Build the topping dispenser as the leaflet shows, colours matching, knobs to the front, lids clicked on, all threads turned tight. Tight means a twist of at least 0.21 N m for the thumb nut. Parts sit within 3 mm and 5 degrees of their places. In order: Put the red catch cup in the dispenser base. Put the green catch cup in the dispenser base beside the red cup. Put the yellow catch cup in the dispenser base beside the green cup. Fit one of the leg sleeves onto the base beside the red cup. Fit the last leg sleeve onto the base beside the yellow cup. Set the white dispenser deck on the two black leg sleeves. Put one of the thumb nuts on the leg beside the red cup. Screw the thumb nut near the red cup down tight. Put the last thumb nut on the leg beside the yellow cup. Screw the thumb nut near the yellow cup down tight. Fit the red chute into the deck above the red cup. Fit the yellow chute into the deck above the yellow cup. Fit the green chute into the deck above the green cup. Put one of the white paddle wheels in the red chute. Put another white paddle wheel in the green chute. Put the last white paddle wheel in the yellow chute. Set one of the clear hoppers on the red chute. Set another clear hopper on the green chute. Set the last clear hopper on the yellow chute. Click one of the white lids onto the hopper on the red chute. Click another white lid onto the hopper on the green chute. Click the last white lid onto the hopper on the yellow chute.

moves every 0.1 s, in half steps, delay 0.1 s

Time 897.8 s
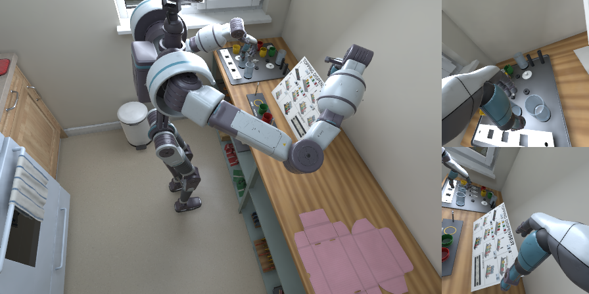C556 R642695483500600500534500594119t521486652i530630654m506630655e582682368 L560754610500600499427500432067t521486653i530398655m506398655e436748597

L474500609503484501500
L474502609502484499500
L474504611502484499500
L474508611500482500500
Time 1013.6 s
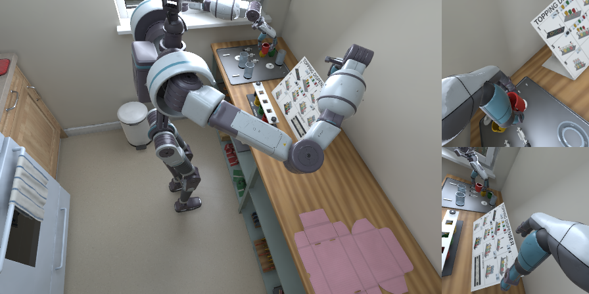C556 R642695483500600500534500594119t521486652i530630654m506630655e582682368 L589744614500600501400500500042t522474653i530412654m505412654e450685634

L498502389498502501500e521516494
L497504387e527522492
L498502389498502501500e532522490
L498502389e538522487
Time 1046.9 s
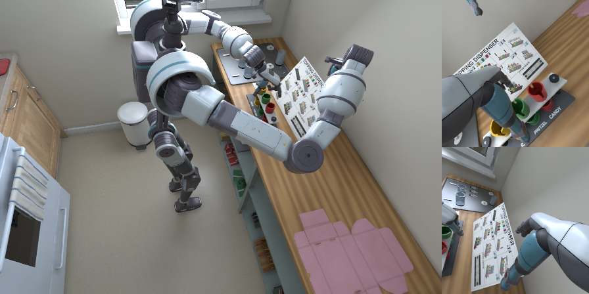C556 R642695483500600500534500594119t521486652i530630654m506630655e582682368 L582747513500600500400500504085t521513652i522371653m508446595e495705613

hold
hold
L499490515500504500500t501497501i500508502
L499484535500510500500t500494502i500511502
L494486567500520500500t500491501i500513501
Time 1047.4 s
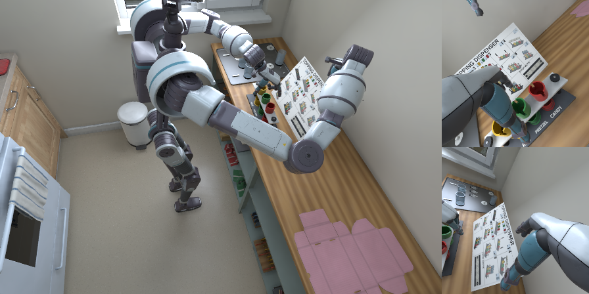C556 R643695483500600500534500594119t521486652i530630654m506630655e582682368 L582746515500600501400500506081t521512652i522375654m509446593e494705614

L491498592498526501500t500489500i500511500e414452559
L490502607498528501500t500489500i500510500e404448561
L491504609498528501500i500510500e406450551
L491506609500530500500t500496499i500511500
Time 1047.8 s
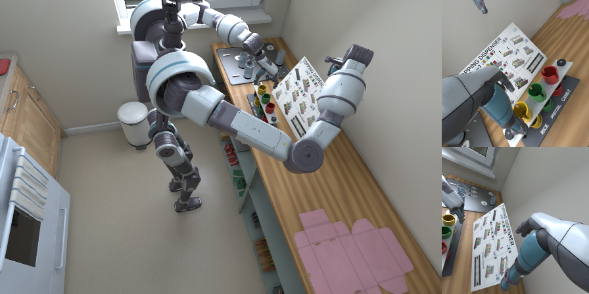C556 R642695483500600500534500594119t521486652i530630654m506630655e582681368 L580745534500600501403500524060t522499654i522390655m509446593e479695625

L493504608500530500500t500494500i500511500
L492506606498528501500t500491500i500511500
L490506607498528501500t500489500i500511500
L490506607500528500500t500490500i501511500
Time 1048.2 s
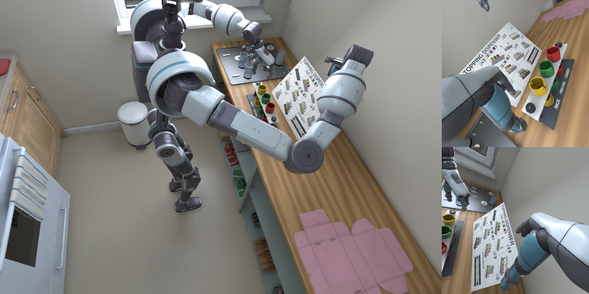C556 R642695483500600500534500594119t521486652i530630654m506630655e582682368 L578747556500600500411500545046t522491654i522404655m509446593e462687632

L490506607500528500500t500490500i500505500
L492508606500528500500t500490500i501505500
L492508606500530500500t500490500i500503500e476484505
L490508607501530502500t500489500i500503500
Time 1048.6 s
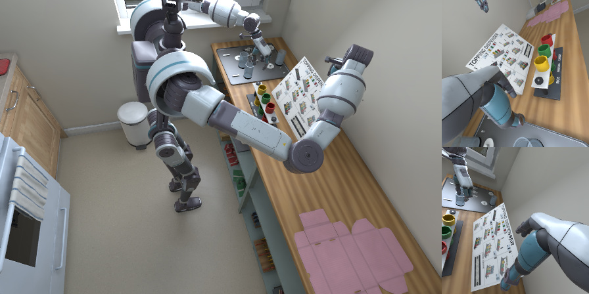C556 R642695483500600500534500594119t521486652i530630654m506630655e582682368 L576748579501600500422501563029t522479654i523412655m509446593e451682634

L492506606503528501500t500498499i500504499
L491512604503528501500t500494498i501509498m500500497
L491516604501530502500t500499500i500500501m499500500
L490522602501530502500t500498500i500499500m500500501
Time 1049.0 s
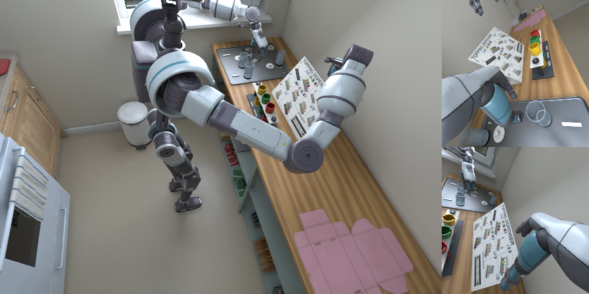C556 R642695483500600500534500594119t521486652i530630654m506630655e582682368 L574750602501600500437501578018t522471652i523419654m509446591e449681635

L492528600503530501500t501492499i501505499m500500499e526510496
L493540597503528501500t500499500i500498500m500500501e535512495
L492552591503528501500t500498500i500501500m500499500e543520490
L494568573503530501500t499503501i499495501m500500501e550528485
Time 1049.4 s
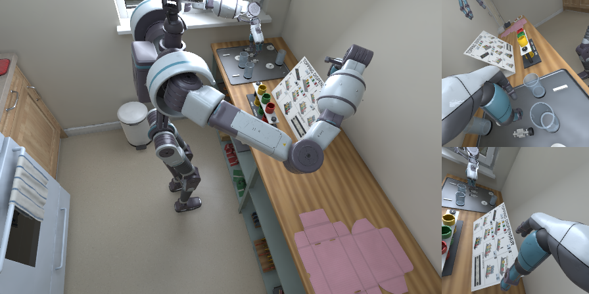C556 R642695483500600500534500594119t521486652i530630654m506630655e582682368 L572757623501600499455501589015t522467652i523418654m508446592e454684634

L494578556503528501500
L495576532503520503500
L501556513503512503500
L503526503
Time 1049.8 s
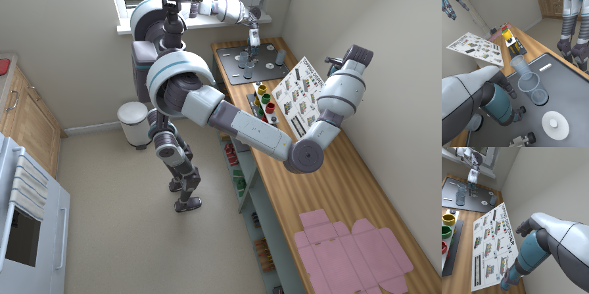C556 R643696483500600500534500594119t521486652i530630654m506630655e582682368 L571771633500600499471501596018t521469653i523416655m508446593e463691631

L497510499503502501500
hold
L499502498
hold
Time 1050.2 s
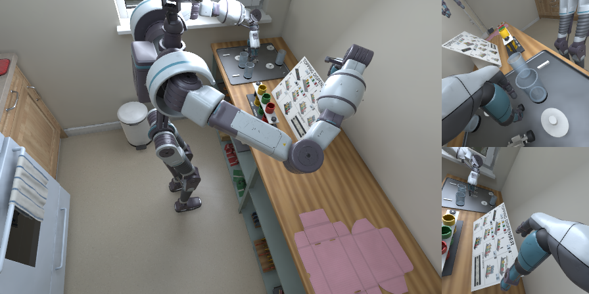C556 R642695483500600500534500594119t521486652i530630654m506630655e582681368 L571773633500600500473500596018t521469653i523415655m508446593e465692630

hold
hold
L502500499
hold
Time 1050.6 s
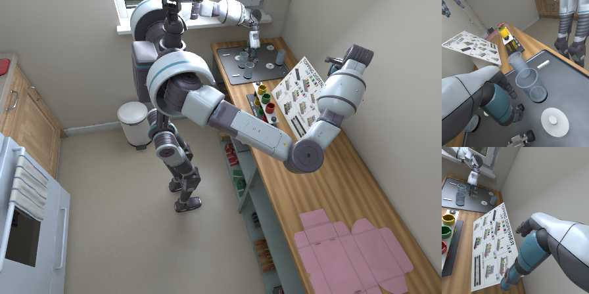C556 R643695483500600500534500594119t521486652i530630654m506630655e582682368 L571774633500600500473500596018t521469653i523415655m508446593e465693630

hold
hold
L501518502
L501534502
L500544500
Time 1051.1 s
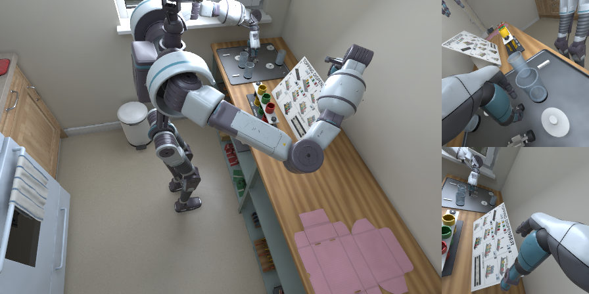C556 R642695483500600500534500594119t521486652i530630654m506630655e582681368 L571775633500600500473500596018t521469653i523415655m508446593e466693629

L501538502
L500524500
L500508500
hold
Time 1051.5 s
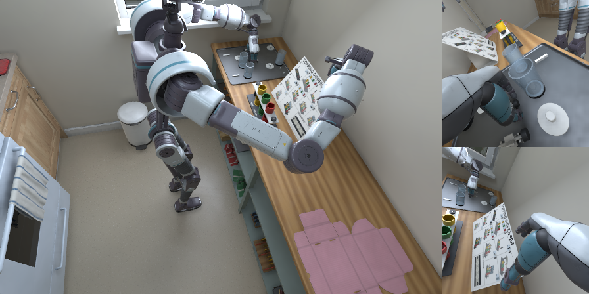C556 R643695483500600500534500594119t521486652i530630654m506630655e582682368 L571783633500600500473500596018t521469653i523415655m508446593e468697628

Lt500497500i500501500
Lt500494500i500504500
hold
Lt500495500i500504500
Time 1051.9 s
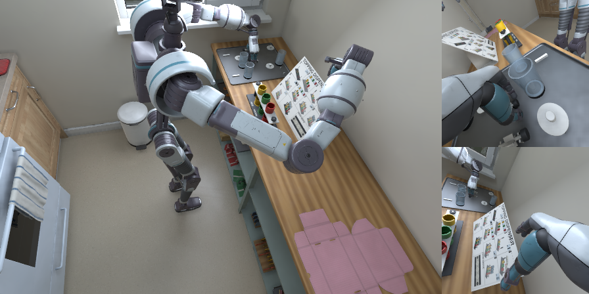C556 R642695483500600500534500594119t521486652i530630654m506630655e582682368 L571783633500600500473500596015t522467653i523416655m508446592e468697628

L500500500t500496500i501504500
Lt500496500i501504500
Lt500496500i501504500
Lt500496500i500504500
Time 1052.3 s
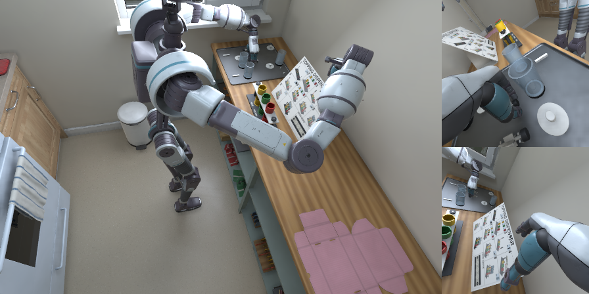C556 R642695483500600500534500594119t521486652i530630654m506630655e582682368 L571783633500600500473500596007t522461653i524421655m508446592e468697628

Lt500497499i500503499
Lt501491497i501509497m500500497
Lt501484495i502515495m500501496
Lt501484495i502516495
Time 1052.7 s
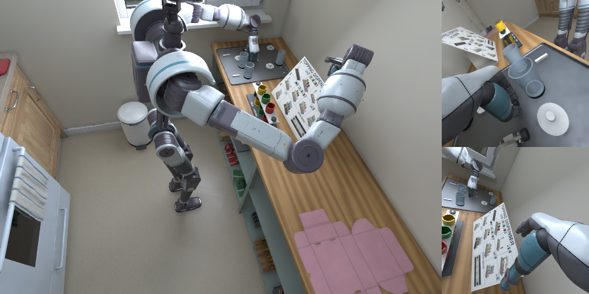C556 R642695483500600500534500594119t521486652i530630654m506630655e582682368 L571783633500600500473500596005t522460653i524423655m508446592e468697628

L500498500t501483495m500500496
L500482500m500500496e496486506
L500462500m500500496e491476510
L502436493m500500496e485470512
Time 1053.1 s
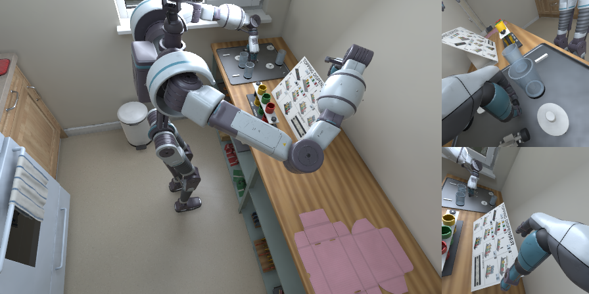C556 R643695483500600500534500594119t521486652i530630654m506630655e582682368 L571781633500600500473500596004t522459653i524424654m509446587e467696628

L500416483e480466514
L501404465t503484495m500500496e476464516
L503406447500502500500e477466513
L504420428m500499497e481472512
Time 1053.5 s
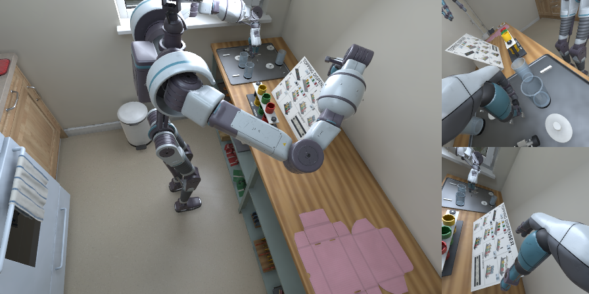C556 R642695483500600500534500594119t521486652i530630654m506630655e582681368 L572765630500600500473500596003t521459653i524424654m509446582e463689631

L505430414498502501500e484478508
L505446402e491486505
L507454396e495490504
L506464393e500494500
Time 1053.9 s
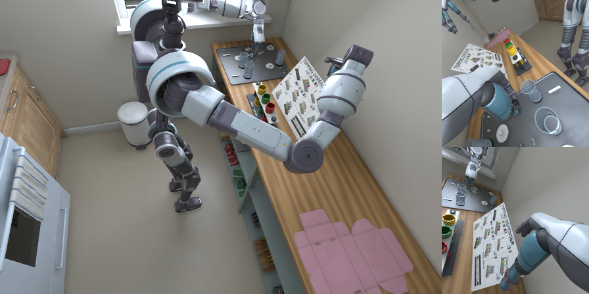C556 R642696483500600500534500594119t521486652i530630654m506630655e582682368 L573750612500600501474499597004t521459653i524424654m509445579e460684633

L504474389497502499500e508500499
L506476388497502499500e514500497
L503488387e521506494
L506488388e525508492
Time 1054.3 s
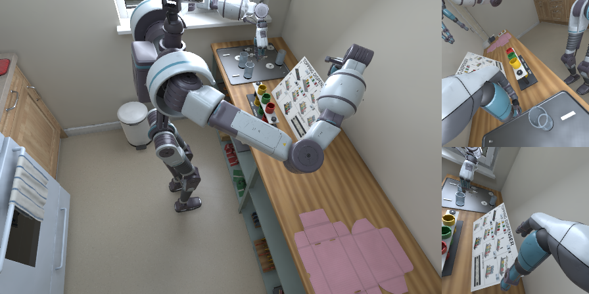C556 R642695483500600500534500594119t521486652i530630654m506630655e582682368 L573743589500600501475499597004t521459653i524424654m509445579e461683633

L506490388497502499500e531510492
L505494386e537512490
L505492386498502501500e542510488
L505490386e545510485
